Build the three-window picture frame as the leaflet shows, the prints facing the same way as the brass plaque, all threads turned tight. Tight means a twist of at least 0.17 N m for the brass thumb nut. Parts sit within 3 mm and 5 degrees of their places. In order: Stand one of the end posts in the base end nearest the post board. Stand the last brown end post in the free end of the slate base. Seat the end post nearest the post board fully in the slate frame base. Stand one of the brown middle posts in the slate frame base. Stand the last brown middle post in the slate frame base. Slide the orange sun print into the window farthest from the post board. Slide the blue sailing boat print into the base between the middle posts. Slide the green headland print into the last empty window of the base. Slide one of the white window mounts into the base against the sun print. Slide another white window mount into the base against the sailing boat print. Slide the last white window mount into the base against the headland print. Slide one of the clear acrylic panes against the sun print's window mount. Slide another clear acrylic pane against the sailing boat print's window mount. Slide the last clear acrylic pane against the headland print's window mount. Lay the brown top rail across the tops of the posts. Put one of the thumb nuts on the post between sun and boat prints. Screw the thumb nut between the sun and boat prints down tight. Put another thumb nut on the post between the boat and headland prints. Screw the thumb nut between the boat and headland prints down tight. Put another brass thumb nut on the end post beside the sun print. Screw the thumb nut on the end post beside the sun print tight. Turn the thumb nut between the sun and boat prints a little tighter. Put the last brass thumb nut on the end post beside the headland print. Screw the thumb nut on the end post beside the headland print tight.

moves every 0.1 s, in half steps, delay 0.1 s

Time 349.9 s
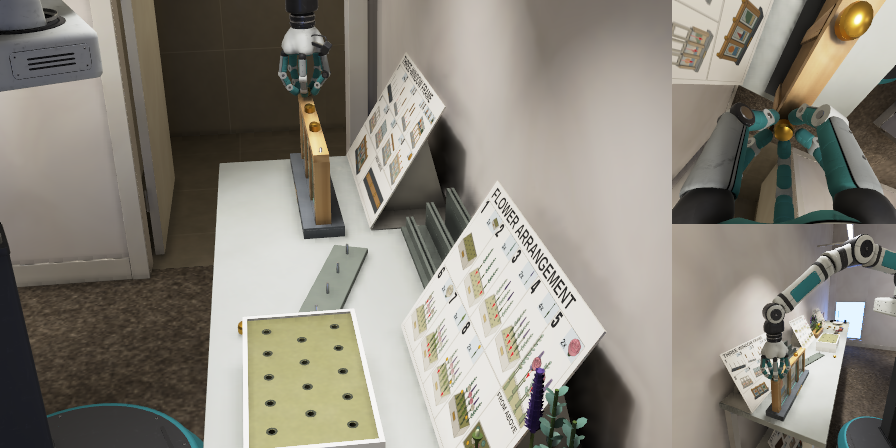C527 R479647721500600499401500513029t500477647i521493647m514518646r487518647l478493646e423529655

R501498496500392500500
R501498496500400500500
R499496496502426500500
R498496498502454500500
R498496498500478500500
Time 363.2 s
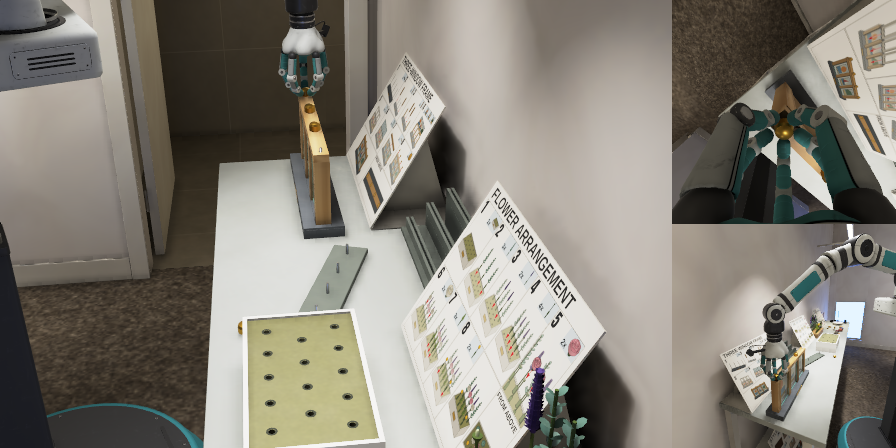C527 R479647721500600500528500404028t500478646i520493646m513517646r487517646l479493646e423529655

R499498496500392500500
R499498496500392500500r500501500
R498496498500392500500l499500500
R498496498500392500500
R498496498500392500500
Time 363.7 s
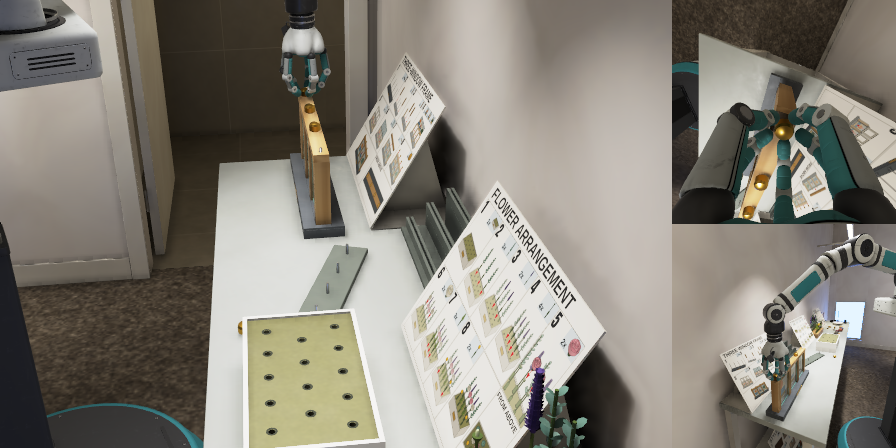C527 R479647721500600500596500472029t500477646i522493646m514518646r487518646l478493646e423529655

R499498496500392500500
R499498496500392500500
R501498496500392500500
R500498498500392500500
R498498498500392500500
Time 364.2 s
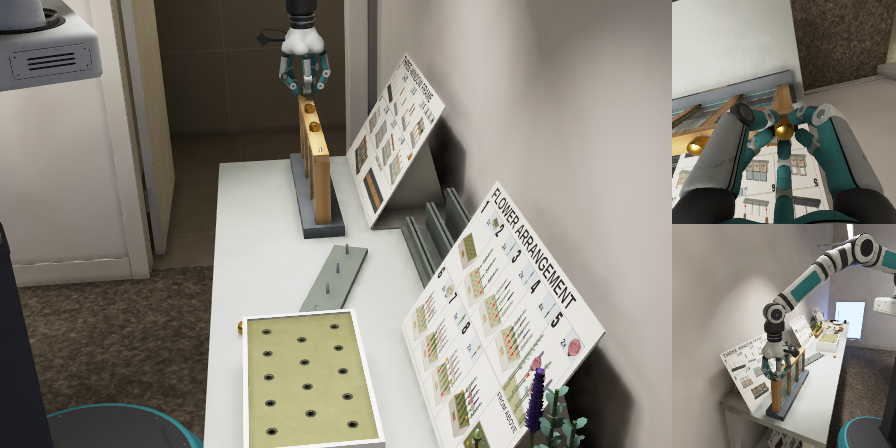C527 R479647721500600500576500565029t500477646i522493646m514518646r487518646l478493646e423529655

R498496498500392500500
R498496498500392500500
R499498496500392500500
R499498496500392498500
R498498498500392498500
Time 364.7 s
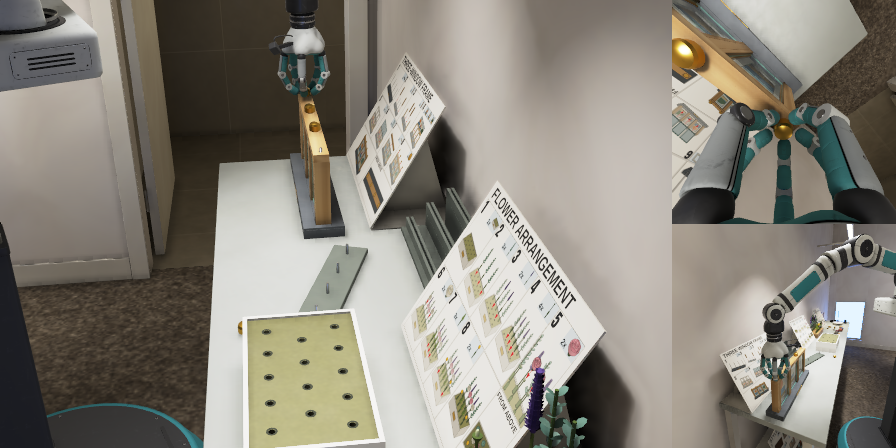C527 R479647721500600500486500599029t500477646i522493646m514518646r487518646l478493646e423529655

R498496498500392500500
R498498498500392500500
R499498496500392500500
R499498496500392500500
R498496498500392500500
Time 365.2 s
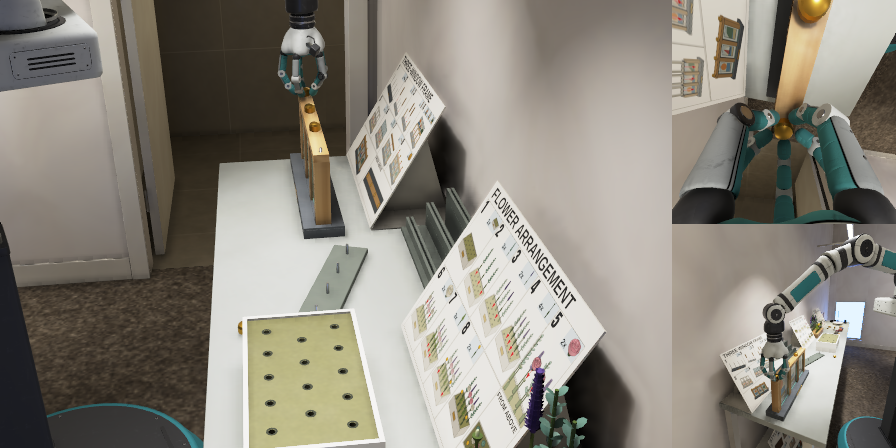C527 R479647721500600500405500532029t500477646i522493646m514518646r487518646l478493646e423529655

R498496498500392498500
R498496498500392498500
R500498498500400500500
R500498498500426500500
R499498496500454500500
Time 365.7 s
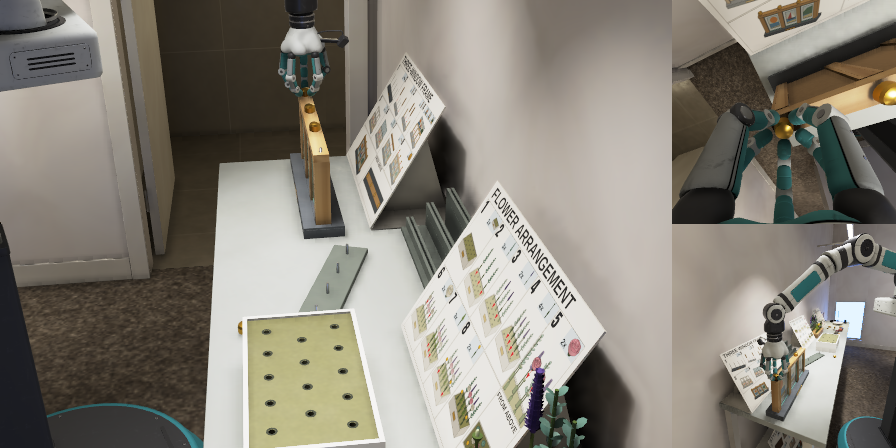C527 R479647721500600500413500450029t500477646i522493646m514518646r487518646l478493646e423529655

hold
R499496496500494500500
hold
hold
R498498498502504500500t500502500i499501500m499499500r501498500l502501500
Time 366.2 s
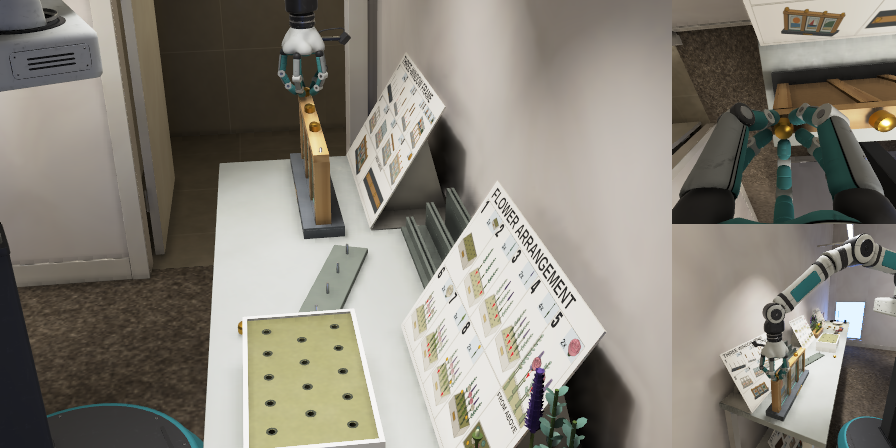C527 R479647721500600500421500438029t500477646i522493646m514518646r487518646l478493646e423529655

R498498498502508500500t500504500i496501500m497496500r502496500l504501500
R498498498500516500500t500504500l504501500
R498498498500530500500t500505500i496501500m497496500r503496500l505501500
R498498498500552500500t500499500i496501500m499500500r503496500l505501500
R499498496500572500500i501500500r501500500l502501500
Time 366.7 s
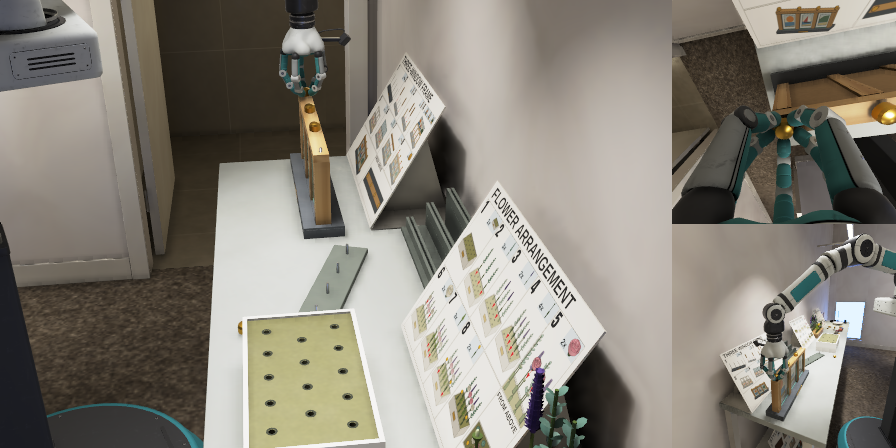C527 R479647721500600500409500459022t500481647i519493647m512516647r489515647l482494647e423529655

R499498496500590500500t500507497i493503496m494493496r504494496l507502496
R499498496500602500500t500513494i485506491m490486491r509487491l515505491
R499498496500606500500t500517491i479508487m487482487r512482487l521506486
R499496496500608500500
R499496496500608500500i481507489
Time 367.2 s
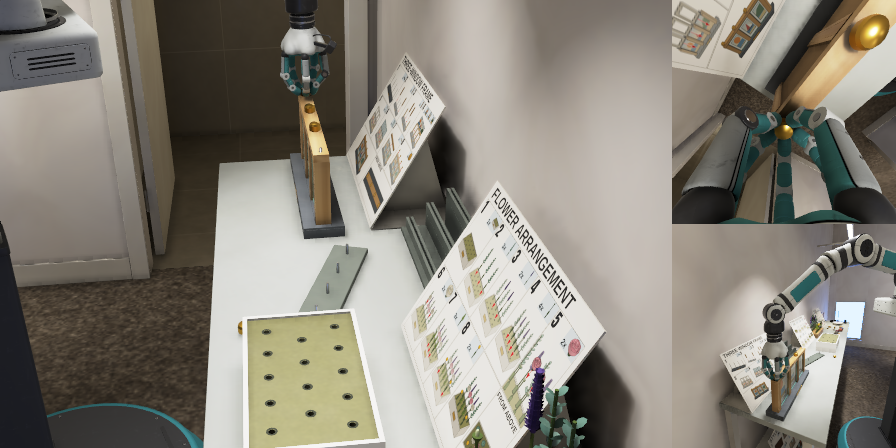C527 R479647721500600500408500538019t500482646i517494646m510514646r490514646l483496646e423529655

R499496496502608500500l520504488
R499496496502608500500
R499496496500610502500
R499496496500608502500
R499496496500608500500
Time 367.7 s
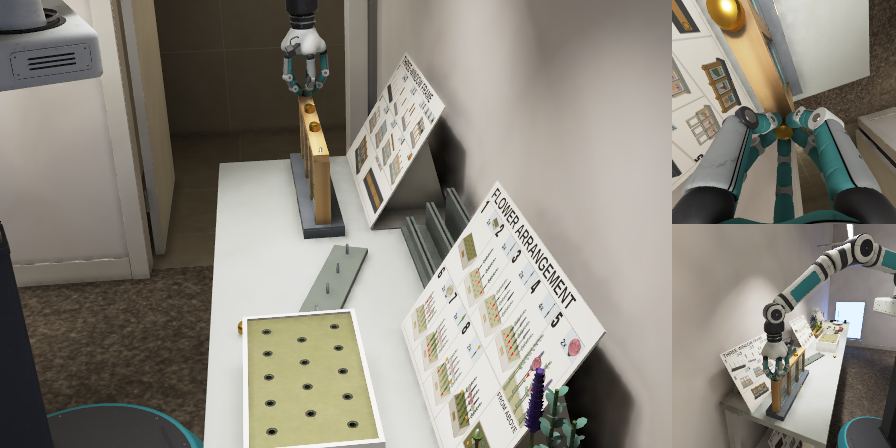C527 R479647721500600500483500599019t500482646i517494646m510515646r490514646l483496646e423529655

R497496495500606500500
R496496497500592500500
R496496497500576500500
R496496497500568500500
R496496497502568500500
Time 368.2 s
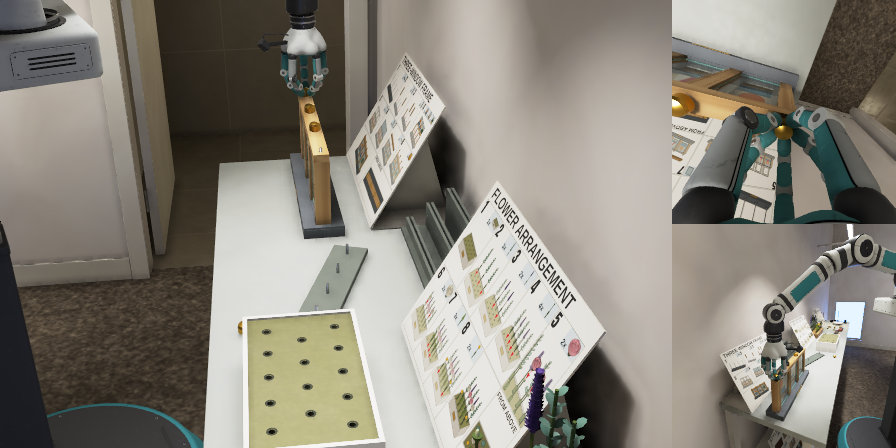C527 R479647721500600500567500574019t500482646i517494646m509515646r490514646l483496646e423529655

R496496497502568500500
R496496497500568500500
R498496498500568500500
R496496497502566500500
R496496497502566500500
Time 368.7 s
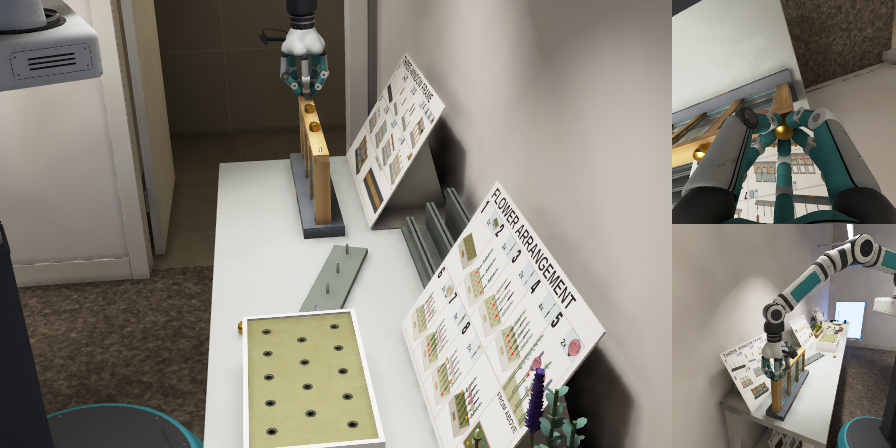C527 R479647721501600500598499521019t500482646i517494646m510515646r490514646l483496646e423529655

R498496498500568502500t500514493i483505490m490483489r511485489l518503490
R498496498500568502500t500515491i481505488m489482487r512483487l520504488
R496496497500568500500
R496494497500566500500
R496494497502564500500r511483488l519503488
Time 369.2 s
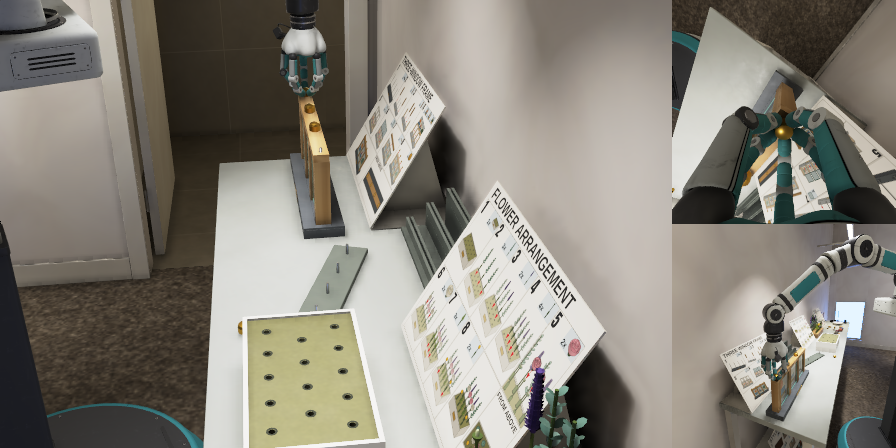C527 R479647721500600500594500465019t500482646i517494646m510514646r491514646l483496646e423529655

R498496498502558500500
R498494500500548500500
R498496500500528500500i481508488m487482487r509482488l518501490
R498496500
Ri482509488l518498491
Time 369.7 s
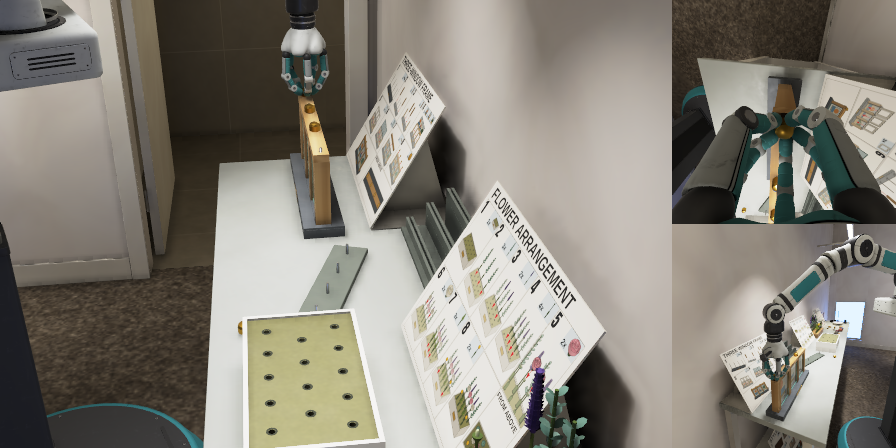C527 R479647721500600500573500431019t500482646i517492646m511514646r492515646l484498645e423529655

hold
R498496500500504498500
R498496500500528498500
R498496500502554500500i482510488m485483486r508481488l518497491
R498498500502566500500
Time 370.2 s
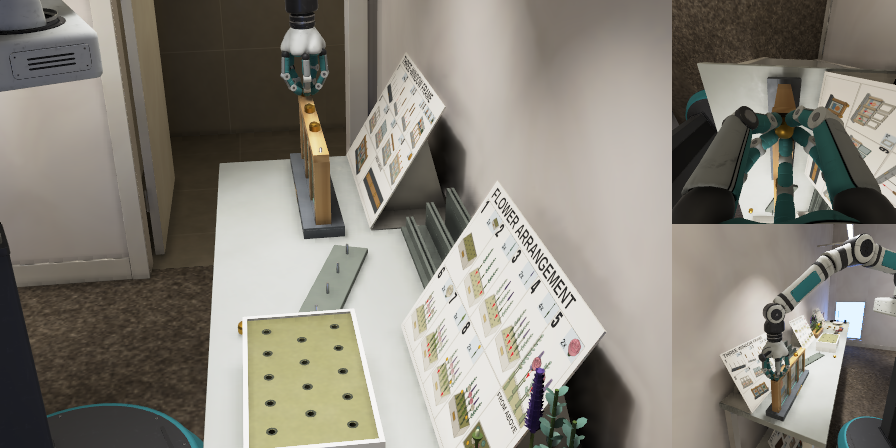C527 R479647721500600500562500422019t500482646i517493646m511514646r492515646l484498645e423529655

R498498498500564500500
R498498498500550500500i482511488m484484486r507481488l518496491
R500498500500536500500
Rm482485486r505480489l518494492
R500498498500506498500
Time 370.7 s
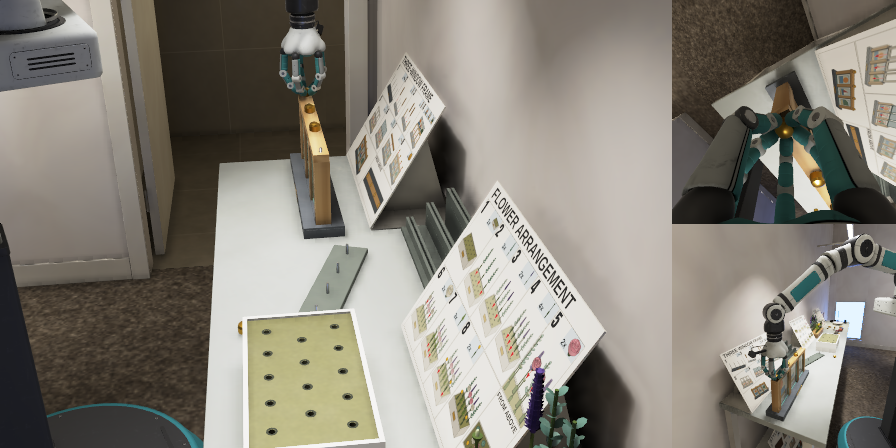C527 R479647721499600500522500402018t500483646i517492646m512513646r493515646l484497645e423529655

Ri482513488l517496492
hold
R498502498502506500500i484511488l518500490
R498502498502528500500
R498502498500554500500
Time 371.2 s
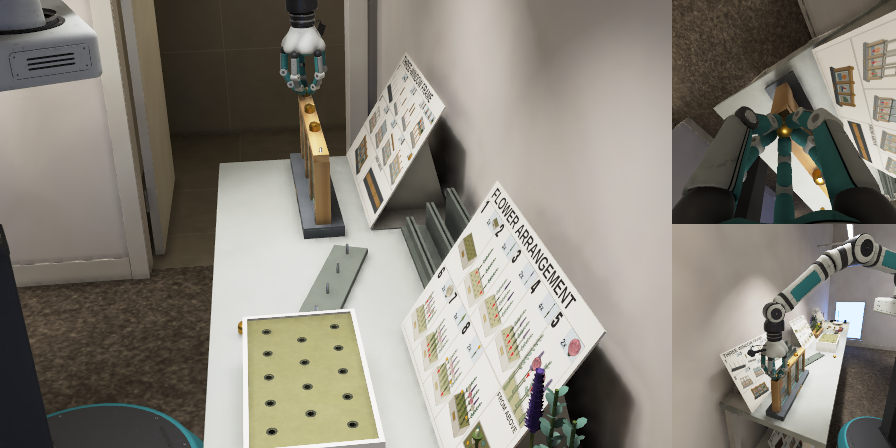C527 R479646721500600501518501402016t500483645i516494645m510513646r491513646l484494646e423529655

R498502498500566500500
R496502497500566500500i486509491m483486487r506480488l517501491
R496504497500552500500t500511494i490507494m486490490r503482490l514501493
R496508497500536500500t500508496i493505496m487492492r503483491l512503494
R496510497500520502500t500500501i496500499m496496497r503494497l506505497
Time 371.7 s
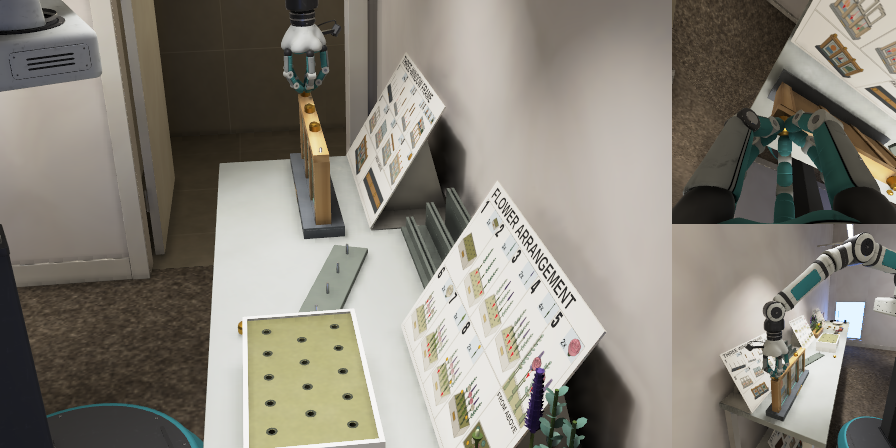C527 R479645721501600501467501405011t500488643i513497643m509510644r492513645l486493645e423528655

Rt500499501i498500499m497498498r501496497l504503497
Rr501496498
hold
R498498498500500500500
hold
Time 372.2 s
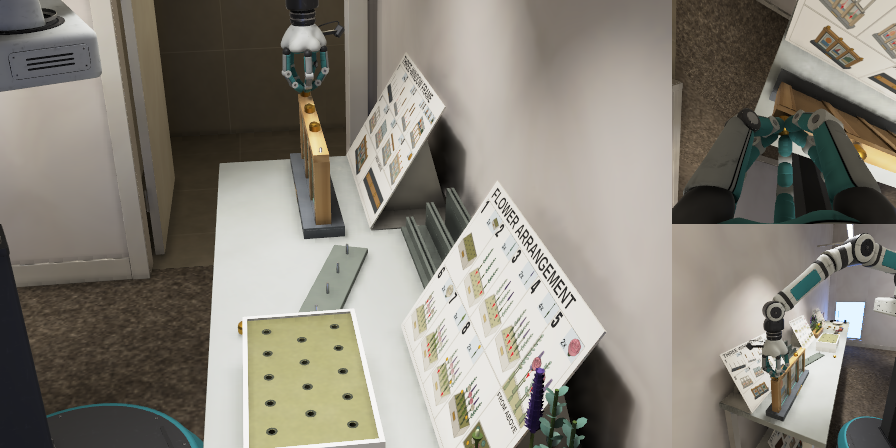C527 R479645721500600500461500408011t500488643i513496643m509511644r493513645l486494644e423528655

Rr501496498
Rt500501500i497501499m497496498r502495497l504502498
R499496496500500500500i496501498m496495497r503494496l505503497
Rt500502499i495501497m495494496r503493496l507503496
R498498498t500503499i494502497m495494496r504493496l508503496
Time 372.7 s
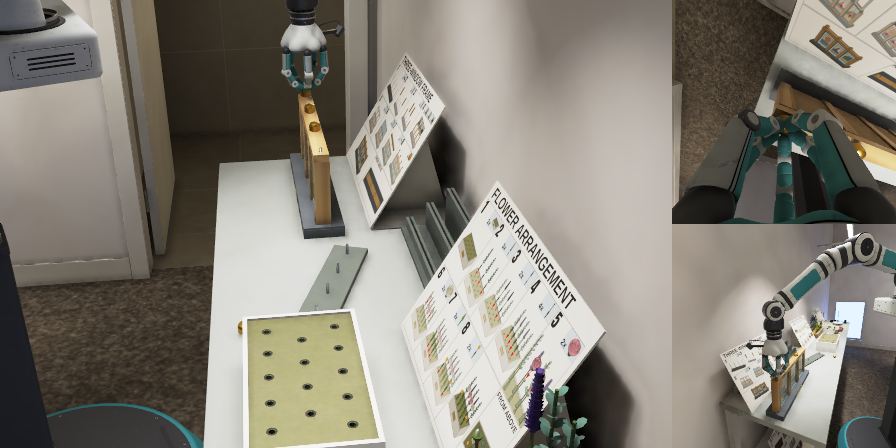C527 R479645721500600500461500408009t500488644i513496644m508510644r493511644l487495644e423528655

Rt500503498i492502496m494493495r505492495l509504495
R498498498t500504497i491503495m493492494l510504494
Rt500505497i490503494m493491493r506491493l511504493
Rt500506497m492490493r507490493l512505493
Rt500506496i488504492m491489492r508489492l513505492
Rt500507496i487504492m491488491r508488491l514505491
R498502498t500506496i488504493m492490492r507489492l513505492
R498510498500496500500t500500499i496501497m497496496r502496496l505502496
R496514497502488500500t500492502i505498501m503505501r496504501l495499501
R496514497502476500500t500489504i509497503m506508503r494508503l491498503
R498512498500460500500t500490504i510497504m506509504r493509504l490498504
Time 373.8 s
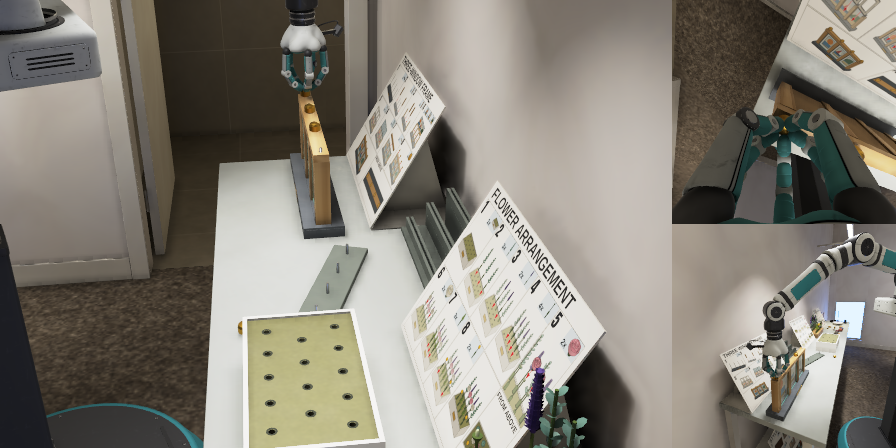C527 R479645721500600501470501405017t500482645i516495644m509512643r490514644l484494645e423528655

R498510498500440500500i509497503m507510504l492498502
R498498498500420498500t500498500i503499501m503505501r498502501l497499500
R499494496500404498500m500501500
R499494496500396500500i498500500m499498500r501499500l501500500
R499498496500392500500
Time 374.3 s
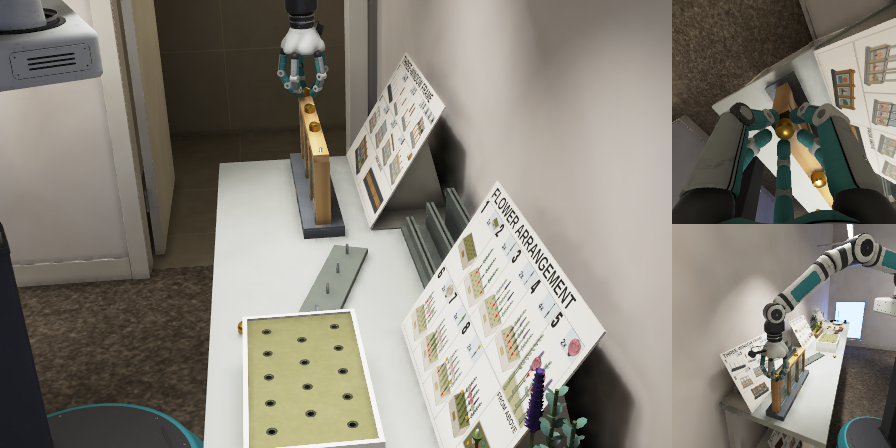C527 R479647721500600500543500410031t500477647i523493647m514520647r486519647l477493646e423529655

R498498498500392500500
R498498498500392500500
R498496498500392500500
R499498496500392500500
R500498498500392500500
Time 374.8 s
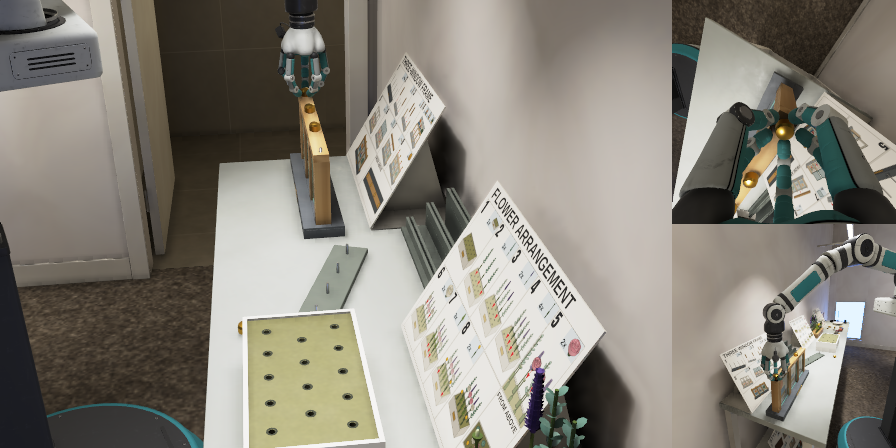C527 R479647721500600500599500488030t500477647i522493647m514518647r487518647l478493647e423529655

R500498498500392500500
R498496498500392500500
R499496496500392500500
R499498496500392500500
R499498496500392500500
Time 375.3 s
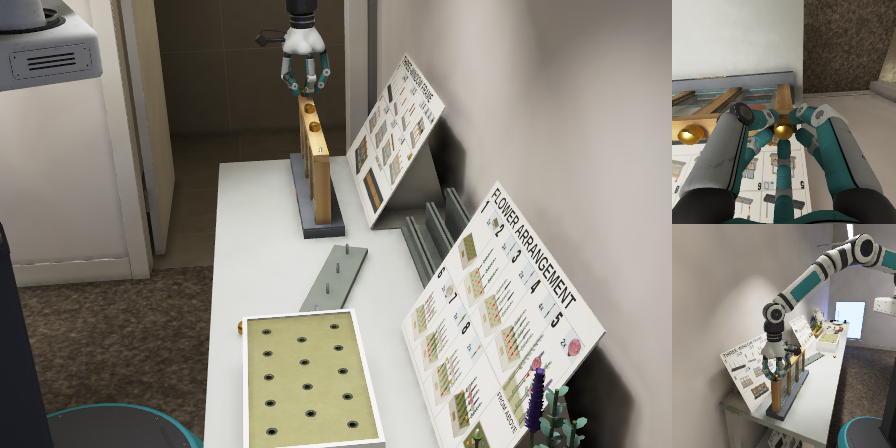C527 R479647721500600500556500583030t500477647i522493647m514518647r487518647l478493647e423529655

R498498498500392498500
R498498498502394498500
R498498498500402500500
R500496498500416500500
R498496498500450500500
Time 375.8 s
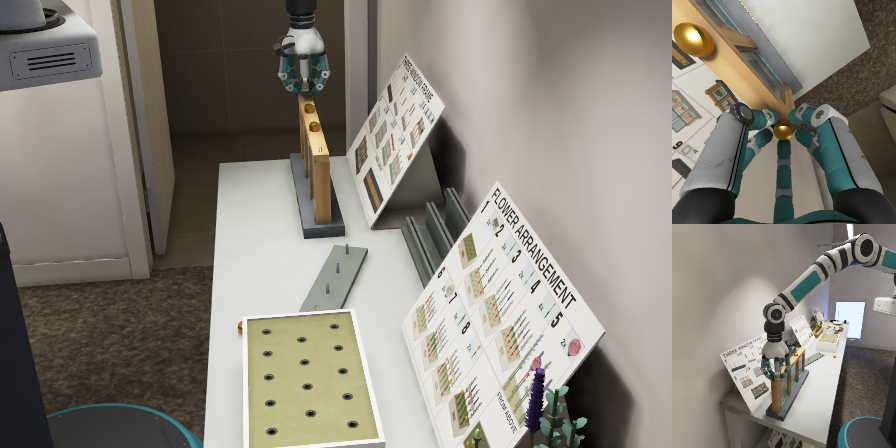C527 R479647721500600500478500598030t500477647i522493647m514518647r487518647l478493647e423529655

R499498496500482500500
hold
hold
R498496498500504500500t500502500i497501500m498498500r501498500l502501500
R498496498500508500500t500505500i494502500m496495500r503495500l505502500
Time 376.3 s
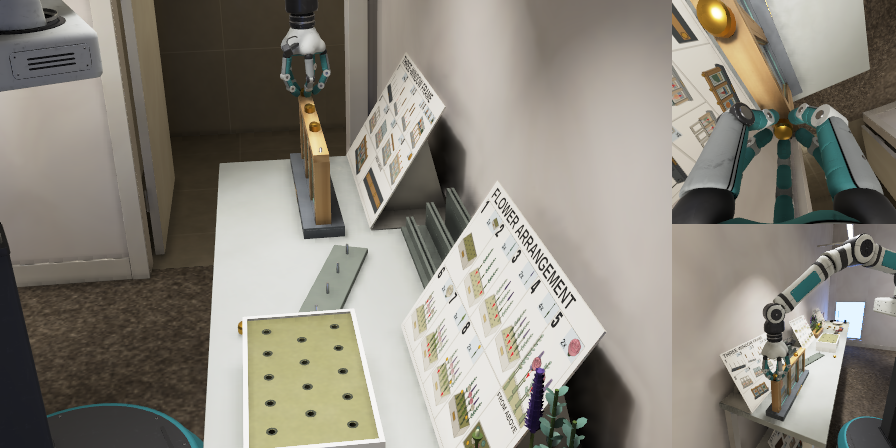C527 R479647721500600500471500596029t500477647i521493647m513518647r487518647l479493647e423529655

R498498498500516500500t500505500
R499498496500530500500t500505500i494502500m496495500r504495500l505502500
R499498496500552500500t500501499i498501499m499498499r502498499l502500499
R498498498500570500500t500506496i491504494m494492494r506491494l510502495
R498498498500574500500t500511494i483507489m488486489r509484489l518503490
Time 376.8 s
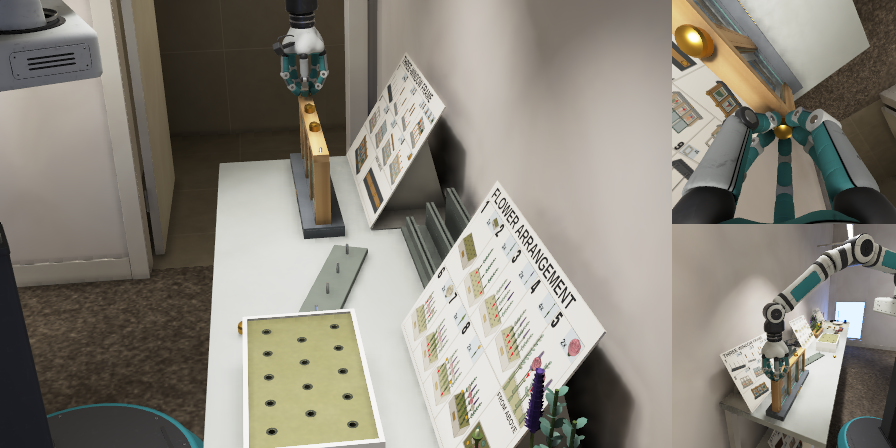C527 R479647721500600500515500599020t500481646i516493647m512512647r491516647l481496647e423529655

R501498496500570500500t500515492i479509486m485484486r511479485l523504486
R501496496502564500500i481510487m484486487r509479486
R499496496502554500500i482512487m483488488r506478487l523499487
R499496496500534500500i483514488m481490489r504477488l523496488
Ri485515488m480491489r502475487l524493487
